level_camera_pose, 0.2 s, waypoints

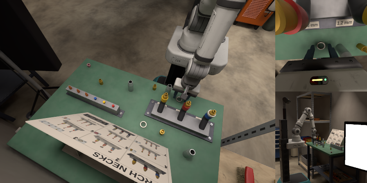R 231 583 333, 0 100 0, -92 0 39, 46. Base. Camera 609, 1 84 54, 100 -1 0
R558646333500600500408500539046 B500500500

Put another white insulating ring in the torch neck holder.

R558649333500600500408500539046
